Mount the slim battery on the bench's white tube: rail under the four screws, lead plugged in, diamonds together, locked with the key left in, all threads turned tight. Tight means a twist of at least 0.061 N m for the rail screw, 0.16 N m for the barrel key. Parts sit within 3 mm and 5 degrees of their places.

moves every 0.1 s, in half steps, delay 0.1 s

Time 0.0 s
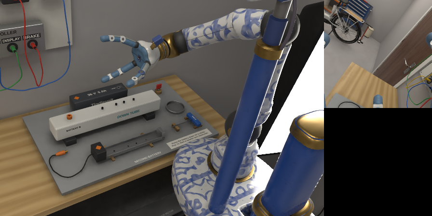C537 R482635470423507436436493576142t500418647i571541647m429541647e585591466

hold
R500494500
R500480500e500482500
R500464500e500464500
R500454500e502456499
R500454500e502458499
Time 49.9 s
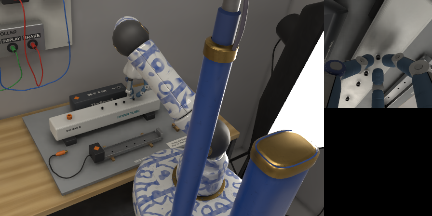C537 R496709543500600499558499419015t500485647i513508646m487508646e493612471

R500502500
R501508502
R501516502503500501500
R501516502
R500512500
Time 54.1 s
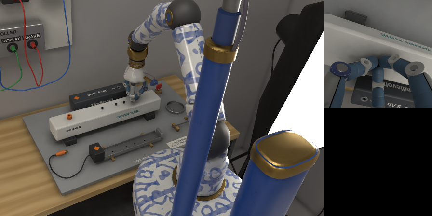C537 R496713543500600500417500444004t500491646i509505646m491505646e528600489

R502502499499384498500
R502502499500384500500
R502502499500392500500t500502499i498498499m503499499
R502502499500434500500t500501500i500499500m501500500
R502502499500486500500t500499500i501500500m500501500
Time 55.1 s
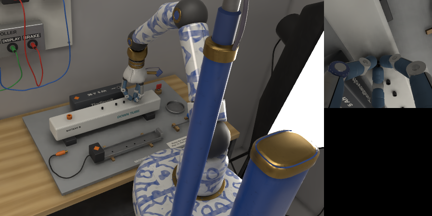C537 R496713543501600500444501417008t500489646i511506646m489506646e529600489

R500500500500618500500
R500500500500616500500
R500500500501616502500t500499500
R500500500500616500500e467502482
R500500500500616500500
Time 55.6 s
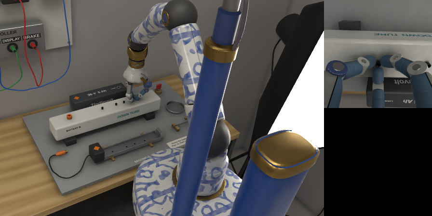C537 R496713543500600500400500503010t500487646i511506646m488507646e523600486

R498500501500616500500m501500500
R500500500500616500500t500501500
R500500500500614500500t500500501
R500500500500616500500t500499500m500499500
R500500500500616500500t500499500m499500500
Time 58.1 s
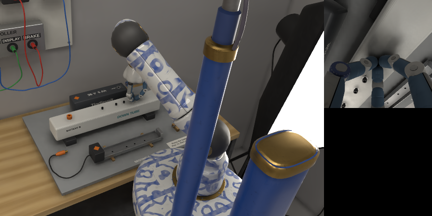C537 R496714543499600500571501429004t500491646i509505646m491505646e494612473

R502500499500386500500e527480512
R500500500500384500500
R500500500500384500500i498497499m504499499
R503502501500384500500
R503500501500384500500
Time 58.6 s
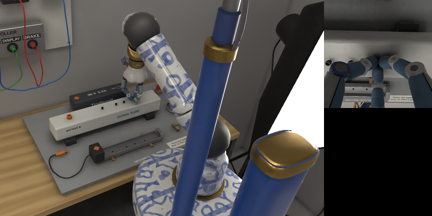C537 R496713543499600500596501530004t500491646i509505646m491505646e502606476

R500500500500384500500
R500502500500384500500
R501502502500384500500
R503502501500384500500
R501502502500384500500e526494513
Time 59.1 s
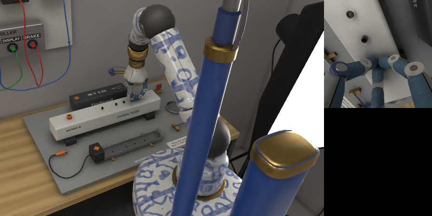C537 R496713543500600500516501599004t500490646i509505646m491505646e512602481

R501502502500384500500
R500502500500386500500i498497498
R503502501500386500500
R502502499499384498500
R500502500499384498500
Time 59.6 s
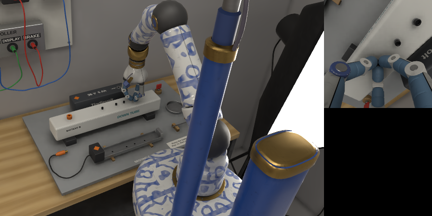C537 R496713543500600500419500559004t500491646i510504646m492505646e519600484

R500502500500384500500
R500502500500384500500
R502502499500386500500
R502502499500384500500e523500512
R502502499499384498500
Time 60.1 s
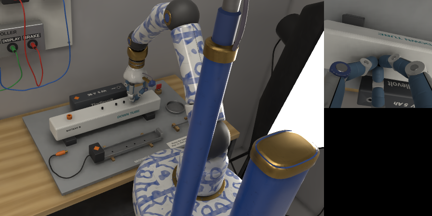C537 R496713543500600500407500464004t500491646i510504646m492505646e526600488

R502502499499384498500
R502502499497384499500
R502502499498386501500
R502502499500412500500t500501499i498499499m502499499
R502502499500458500500t500501500i500501500m501500500
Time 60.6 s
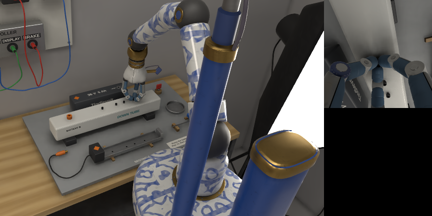C537 R496713544500600500499500400004t500491646i510504646m491505646e535601492

R502502499500516500500t500499500i501501500m500501500
R502502499500574500500t500498500i502501500m499502500
R502502499500608500500i503501500m498502500
R500500500500616500500t500498500i501500500
R500500500500616500500
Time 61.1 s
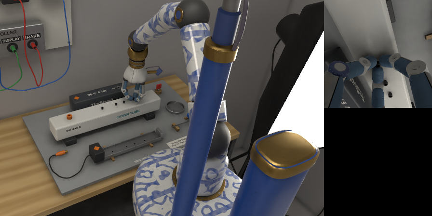C537 R496713543500600500453500412008t500489646i512505646m489507646e530600490

R500500500500616500500
R500500500500616500500e464500484
R498500501500618500500m499499500
R498500501500616500500
R500500500500614500500
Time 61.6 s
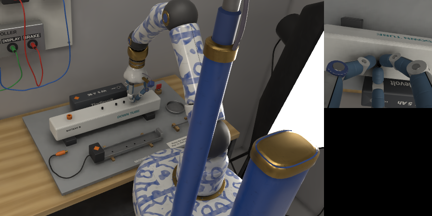C537 R496713543500600500400500492009t500488646i512505646m488506646e523600486

R500500500500616500500
R500500500500616500500
R500500500500614500500
R500500500500616500500t500499500i500501500
R500500500500616500500m500501500
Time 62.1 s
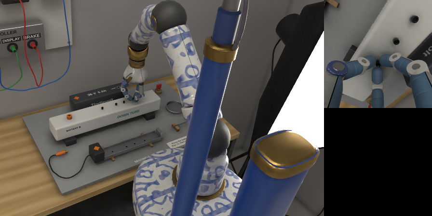C537 R496713544500600499458501591010t500488646i512505646m488506646e514601482

R500500500500616500500e465510483
R500500500500614500500
R500500500500614500500
R502500499500616500500i500501500
R500500500502616499500
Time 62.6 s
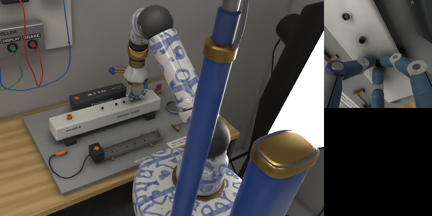C537 R496713544499600499562501578010t500487646i512505646m488507646e505604478

R500500500502614499500
R500500500500614500500t500499500
R500500500500616500500e465522483
R500500500500616500500
R499500498500616500500t500504500i497499500m504498500
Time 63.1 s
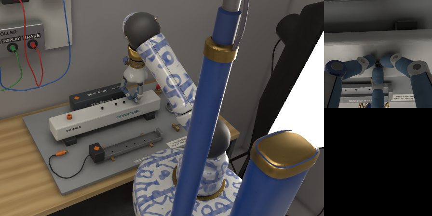C537 R496713544499600500600501490011t500486646i512506646m488507646e498608475

R500500500500616500500
R500500500500588500500t500504500
R500500500500542500500t500504500i497498500m499500500
Rt500503500i501500500m499500500
Rt500502499i496498498m505497498
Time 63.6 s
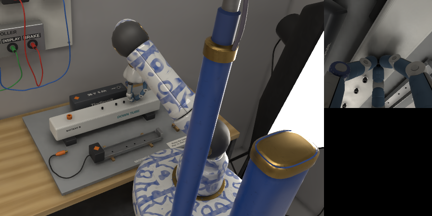C537 R496713544499600500558500418005t500490647i510505647m490506647e492613472

Rt500502498m507496497
R502502499500472500500t500503498i495498498e500500500
R502500499502426499500
R501500502502396499500
R501500502500386500500m505498498
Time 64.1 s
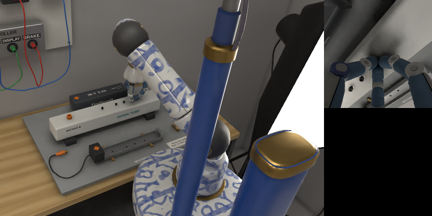C537 R496713543500600501584501445004t500490646i509506646m491504646e495611473

R501500502500384500500
R501500502500384500500
R500502500500384500500t500504498i497497498m507500497
R500502500500384500500
R501500502500384500500
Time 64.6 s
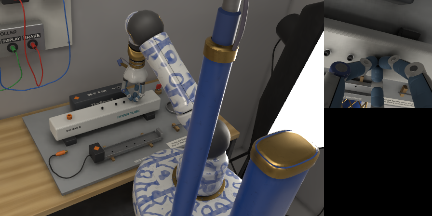C537 R496713543499600500587501550003t500490646i508506646m491504646e505605477

R501500502500386500500e526490513
R501500502500384500500
R500502500499384498500m505498498
R501502502500384500500
R501500502500384500500
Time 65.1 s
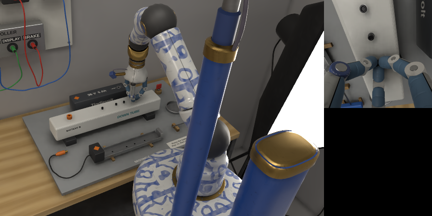C537 R496713543500600499494501600003t500490646i509505646m492505646e513602481

R502500499500386500500
R500502500500384500500
R500502500499384498500
R500500500499384498500
R500502500500384500500
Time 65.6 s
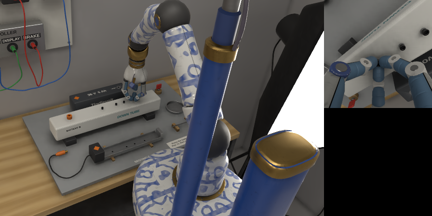C537 R496713543501600500408501539003t500491646i509505646m492505646e521600485

R502502499500384500500e523498512
R502502499499384498500
R502502499499384498500
R502502499498386501500
R502502499498384501500t500503499i496496498
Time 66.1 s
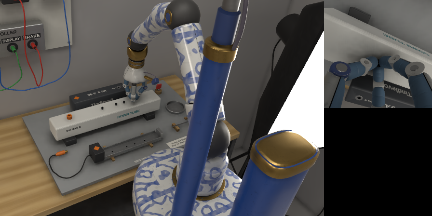C537 R496713544501600500417501444003t500491646i509506646m492506647e527600488

R502502499499384498500
R502502499499386498500
R502502499500412500500t500502499i498498499m503498499
R503502501500458500500t500500499i500501500m501500500
R503502501500516500500t500499500i501501500m499501500
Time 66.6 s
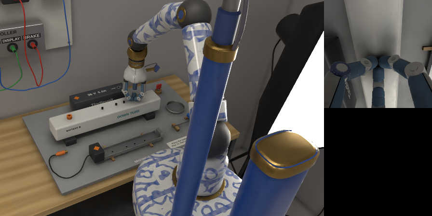C537 R496713544500600501508500400004t500491646i509505646m491506647e535601492

R502502499500574500500t500498500i502501500
R502502499500608500500t500498500i503501500m498501500
R500502500500616500500t500498500i502501500e465498483
R500502500500618500500i501500500m498500500
R500500500500618500500
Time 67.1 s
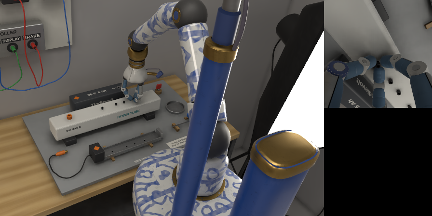C537 R496713543500600500435500424009t500488646i511507646m490508647e528600489

R501500502500616500500m497499500
R501500502500614500500
R500500500500616500500
R500500500500616500500
R500500500500616500500m500501500e465504483
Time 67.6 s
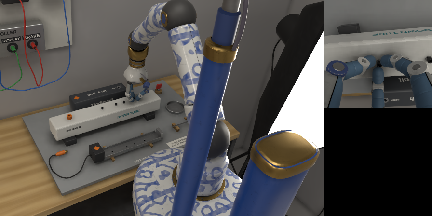C537 R496713543500600499403500525010t500487646i511507646m488507646e521600485

R498500501500616500500
R497500499500614500500m501500500
R500500500500614500500t500499500
R502500499500616500500
R500500500500616500500
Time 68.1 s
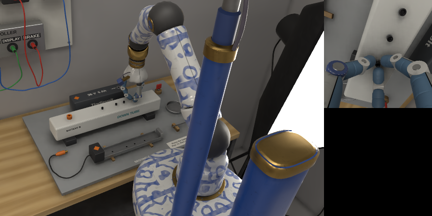C537 R496713544500600499479501598010t500487646i511507646m489507646e512602481

R500500500500614500500m499500500
R500500500500614500500
R499500498500616500500
R500500500502616499500i501500500e462516480
R500500500500616500500
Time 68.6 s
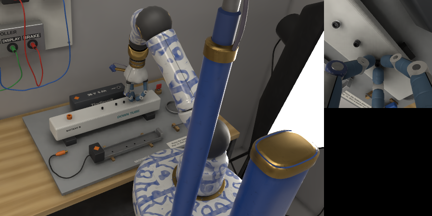C537 R496713544499600499578501563011t500487646i511507646m488507646e504605477

R500500500500616500500
R500500500500614500500
R499500498500616500500
R500500500500616500500t500504500i496498500m504498500
R500500500500616500500e464528484
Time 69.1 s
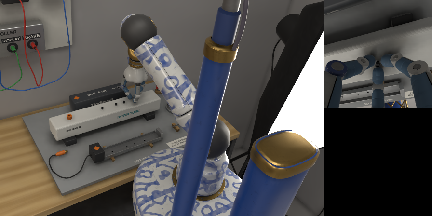C537 R496713544499600500591501458011t500487646i512507646m488507646e495611473

R500500500500590500500t500505500i496498500m504498500
R500500500500542500500i496498500m499500500
Rt500502499i496498498m503497498
Rt500503498i495498497m505496497
Ri496499497
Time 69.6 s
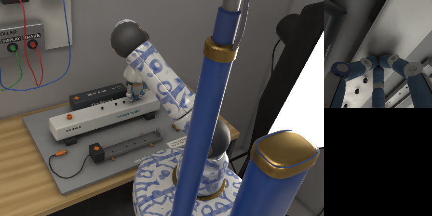C537 R496713544499600500558501419005t500490647i509504647m490506647e491614472

R500500500500472500500m504497498
R500500500500426500500
R500500500502396499500
R500500500500386500500
R502500499500384500500i497497499
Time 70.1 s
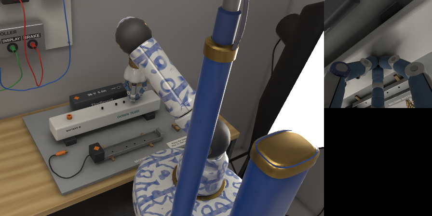C537 R496713544499600500593501464004t500491646i508506646m490505646e497609474

R502500499500384500500
R502500499500384500500m505500498e527484512
R500500500500384500500
R500500500500384500500i497496498
R503500501500384500500
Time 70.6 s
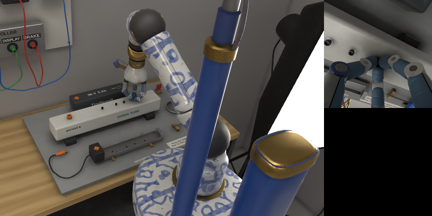C537 R496713543499600500574501568004t500490646i508505647m491505646e506604478

R501500502500384500500
R500500500500384500500
R500500500500384500500
R501500502500386500500
R503500501499386498500
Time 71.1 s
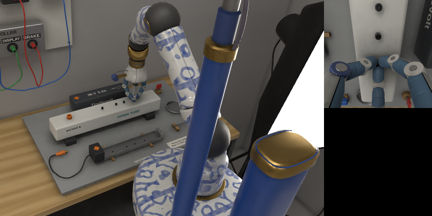C537 R496713543499600500472500596004t500490647i509504647m492506646e515601482

R500500500500384500500
R500502500500384500500e523498512
R503502501500384500500
R500500500499384498500
R500500500499386498500m502498499
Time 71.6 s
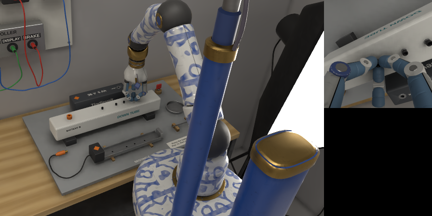C537 R496713543500600500402500518004t500490646i509505647m492506646e522600486

R500502500500386500500
R502502499500384500500
R503500501500384500500
R501500502498384501500
R500502500500384500500
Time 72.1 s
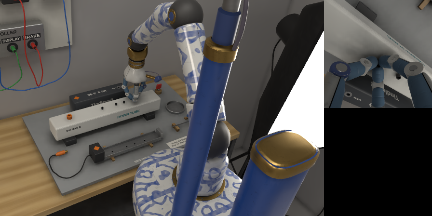C537 R496713543501600500431501427004t500491646i509505647m491505646e529600489

R502502499500386500500e522502511
R502500499500412500500t500501499i498499499m502499499
R500500500500456500500t500501500i501500500m501500500
R500500500500516500500t500499500i501501500m500501500
R500500500500574500500t500498500i502501500m499501500
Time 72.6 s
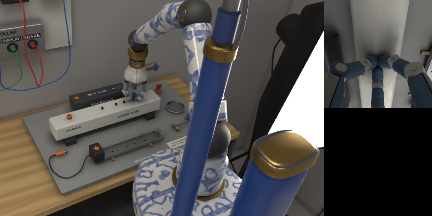C537 R496713543500600500507500400005t500490647i509505647m490506647e534600492

R500500500500606500500t500498500i502501500m498501500
R500500500500616500500t500498500i502501500m498501500
R500500500500616500500
R500500500500616500500m498501500
R500500500500616500500
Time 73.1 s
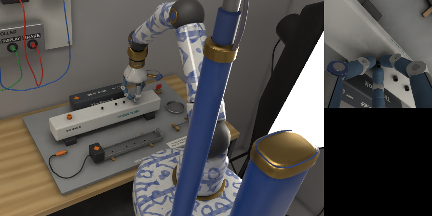C537 R496713543500600500420500441010t500487647i511506646m488507647e527600488

R500500500500616500500
R500500500500616500500
R500500500500616500500
R500500500500616500500e465504483
R500500500500616500500
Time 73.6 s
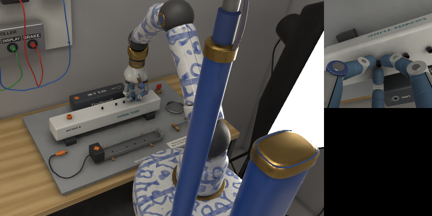C537 R496713543500600499411500546011t500487646i512506646m487508646e519600484

R498500501500616500500m501499500
R500500500500614500500t500499500i501501500
R500500500500614500500
R500500500500614500500
R500500500500616500500
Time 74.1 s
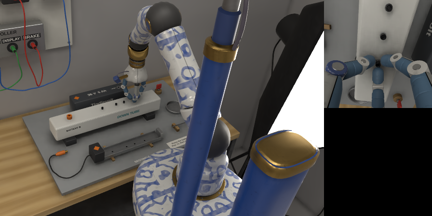C537 R496713544500600499501501600012t500486646i512507646m488507646e511602480

R500500500500616500500
R500500500500616500500e464514481
R500500500500616500500
R499500498500616500500
R500500500502614499500
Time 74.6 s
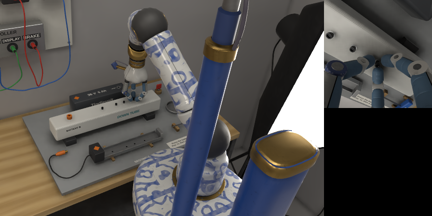C537 R496713544499600499590501544012t500486646i512507646m488507646e502606476

R502500499500614500500
R500500500500616500500
R500500500500616500500t500505500i496498500m504498500
R500500500500616500500e464530484
R500500500500590500500t500505500i496498500m504498500
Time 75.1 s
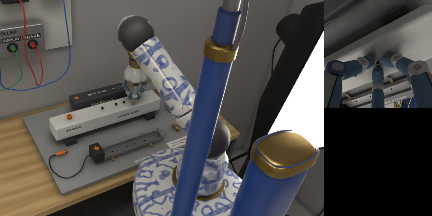C537 R496713544499600500580501439008t500489647i511506647m490506647e493612472

R500500500500542500500t500500499i496498500m500500499
R500500500500510500500t500502499i497498498m503498498
Rt500504498i495498497m505496497
Ri496498497
R500500500500474500500
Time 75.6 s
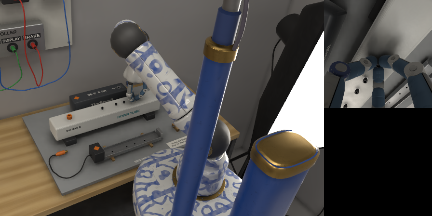C537 R496713544499600500558501419004t500491646i509505647m491506646e491614471

R500500500500428500500i495498498
R500500500500398500500i495498497
R500500500500388500500t500504498i494497497m506497497
R500500500500388500500t500505498i495495497m507497497
R502500499500388500500i495495497
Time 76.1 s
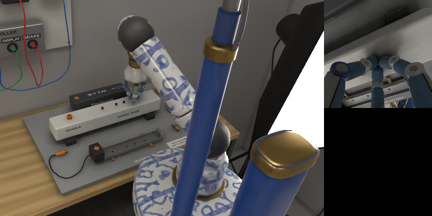C537 R496713543499600500599501484004t500491646i508506646m491505646e499608475

R502500499500388500500m508497496
R501500502500388500500e526486513
R501500502500388500500
R501500502500388500500
R501502502500388500500
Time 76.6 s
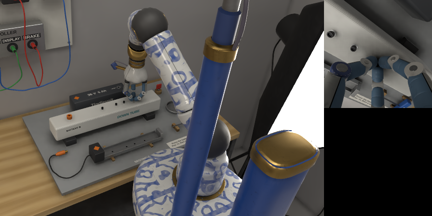C537 R496713543499600500561501579003t500490647i508505646m491504646e507604478

R501502502500388500500
R500500500500388500500
R500500500500388500500
R500502500500388500500t500506497m506498497
R501502502500388500500
